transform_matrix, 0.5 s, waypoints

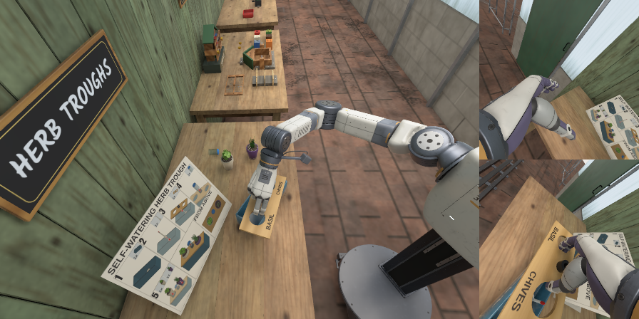R 543 -368 172, 11 -9 -99, 69 73 1, 74, tips 15 3 125, 24 91 125, 7 91 125, -10 42 56, -22 41 51. L 559 158 314, 51 -77 -39, -80 -59 11, 96, tips 15 12 123, 21 -106 124, 4 -106 125, -13 -107 122, -28 -104 102. Camera 724 -16 859, -20 -62 -76, -91 40 -8
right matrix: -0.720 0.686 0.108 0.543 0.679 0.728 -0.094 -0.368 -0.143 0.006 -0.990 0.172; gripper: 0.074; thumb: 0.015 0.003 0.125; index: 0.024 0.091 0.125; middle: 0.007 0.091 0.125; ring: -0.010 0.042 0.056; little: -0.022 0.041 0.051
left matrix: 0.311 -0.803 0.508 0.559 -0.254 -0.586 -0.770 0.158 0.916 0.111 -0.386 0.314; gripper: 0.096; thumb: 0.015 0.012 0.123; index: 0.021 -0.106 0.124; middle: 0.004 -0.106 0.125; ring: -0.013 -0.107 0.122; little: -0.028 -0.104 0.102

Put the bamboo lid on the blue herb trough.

right matrix: -0.534 0.842 0.079 0.515 0.834 0.540 -0.113 -0.435 -0.138 0.005 -0.990 0.148; gripper: 0.059; thumb: 0.016 0.033 0.122; index: 0.023 0.077 0.126; middle: 0.006 0.076 0.124; ring: -0.010 0.043 0.056; little: -0.022 0.042 0.051
left matrix: 0.312 -0.801 0.511 0.559 -0.253 -0.588 -0.768 0.158 0.916 0.110 -0.387 0.314
